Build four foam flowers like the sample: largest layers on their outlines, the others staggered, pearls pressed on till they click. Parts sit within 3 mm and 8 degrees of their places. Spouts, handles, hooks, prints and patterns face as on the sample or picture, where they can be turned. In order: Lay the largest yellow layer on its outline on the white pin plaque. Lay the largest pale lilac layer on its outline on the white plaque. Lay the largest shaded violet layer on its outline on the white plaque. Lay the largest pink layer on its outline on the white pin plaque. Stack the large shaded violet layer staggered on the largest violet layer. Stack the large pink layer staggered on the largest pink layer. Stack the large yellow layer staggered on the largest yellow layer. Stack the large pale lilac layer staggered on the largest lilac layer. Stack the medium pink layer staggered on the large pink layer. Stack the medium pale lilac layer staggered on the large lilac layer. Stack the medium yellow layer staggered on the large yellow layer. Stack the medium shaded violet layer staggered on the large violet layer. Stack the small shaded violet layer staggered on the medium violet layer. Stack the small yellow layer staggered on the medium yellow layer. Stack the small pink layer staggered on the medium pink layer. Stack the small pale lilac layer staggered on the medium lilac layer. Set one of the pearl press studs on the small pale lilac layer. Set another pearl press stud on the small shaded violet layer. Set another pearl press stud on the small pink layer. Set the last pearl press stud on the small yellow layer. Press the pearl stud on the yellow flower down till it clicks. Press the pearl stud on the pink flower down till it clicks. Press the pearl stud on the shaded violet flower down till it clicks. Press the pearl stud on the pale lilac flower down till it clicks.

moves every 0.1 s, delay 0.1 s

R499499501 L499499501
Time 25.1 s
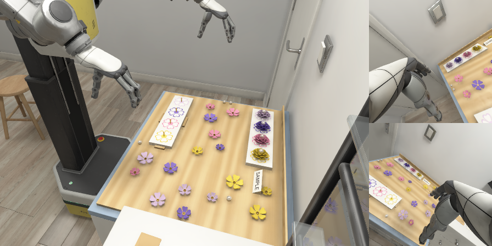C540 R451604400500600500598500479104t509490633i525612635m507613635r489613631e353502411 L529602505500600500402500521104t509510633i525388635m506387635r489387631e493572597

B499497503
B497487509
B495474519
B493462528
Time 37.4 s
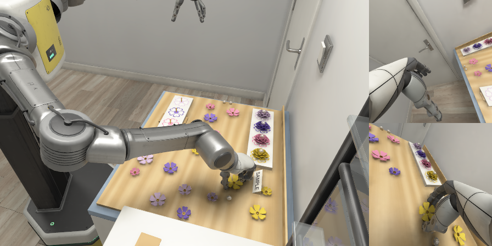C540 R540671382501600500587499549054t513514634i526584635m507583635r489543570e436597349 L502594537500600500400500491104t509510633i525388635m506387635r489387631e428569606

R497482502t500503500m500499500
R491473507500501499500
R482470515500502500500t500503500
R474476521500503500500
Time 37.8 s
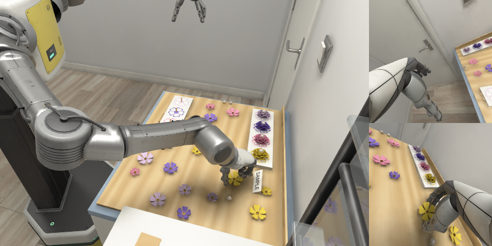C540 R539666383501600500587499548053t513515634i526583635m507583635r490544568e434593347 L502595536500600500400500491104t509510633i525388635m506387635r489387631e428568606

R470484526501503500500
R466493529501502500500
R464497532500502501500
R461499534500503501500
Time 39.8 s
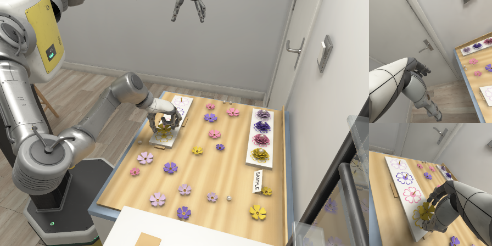C540 R480660434501600500594499533051t513515634i526582636m507583635r490543568e421609343 L502594537500600500400500491104t509510633i525388635m506387635r489387631e428569606

hold
hold
R500500499
hold
hold
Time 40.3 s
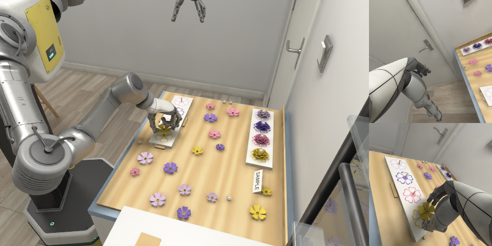C540 R480660434501600500594499533051t513516634i526582636m507582635r490543568e421609343 L502594537500600500400500491104t509510633i525388635m506387635r489387631e428569606

hold
R498500499
R498502498500501500500
R498504498
R498505500
R499507500
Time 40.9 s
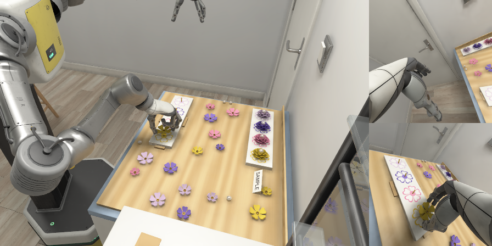C540 R480661433501600501595499533050t513516634i526582636m507582635r490543568e420610342 L502594537500600500400500491104t509510633i525388635m506387635r489387631e428569606

R499509500
R499510500
R499510501t500502500
R499507500t500501500i500499500m500499500
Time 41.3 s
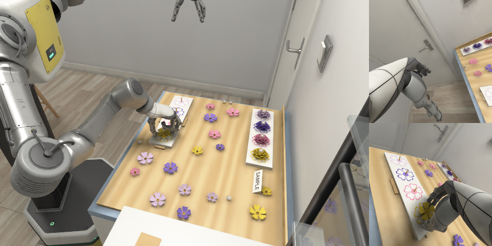C540 R480665433501600500595499533050t513516634i526582636m507582635r490543568e419613343 L502594537500600500400500491104t509510633i525388635m506387635r489387631e428569606

Rt500499500i500501500m500501500
hold
R499499501t500499500i500502500m500502500
Rt500499500
Rt499497500i500503500m500503500
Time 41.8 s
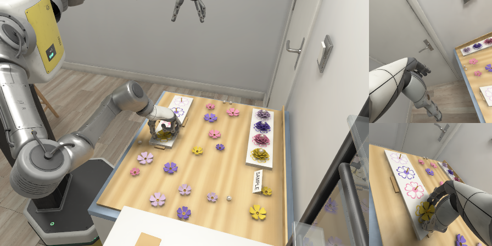C540 R480667433501600500595499533053t513515634i526584636m507584635r490543568e419613343 L502594537500600500400500491104t509510633i525388635m506387635r489387631e428569606

R499499500t499496500i500506500m500505500r500500501
Rt500497500i500505500r500500502
Rt500500499m500503500r500500502
R499495500t500501500r500500502
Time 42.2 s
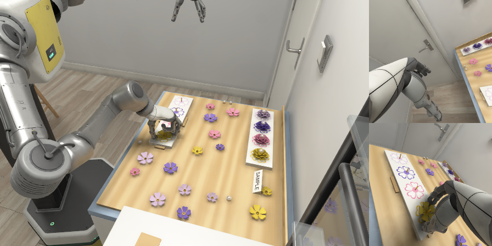C540 R480667433501600500595499533062t512511634i526589636m507589635r490543570e419613343 L502594537500600500400500491104t509510633i525388635m506387635r489387631e428569606

R498487499500498500500
R496481495500494500500
R493482489500488500500
R490485484500484500500t500499500i500501500m500502500
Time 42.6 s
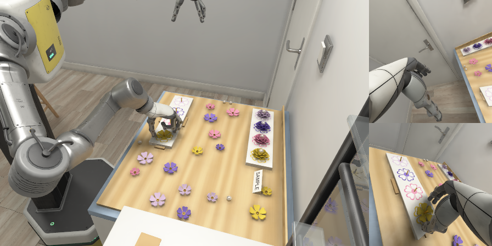C540 R479662432501600500592499538062t512512634i526590636m507590635r489543571e418606339 L502595537500600500400500491104t509510633i525388635m506387635r489387631e428569606

R488490480500482500500
R486493478500481500500m500501500
R486497478500482500500
R486498478501482500500
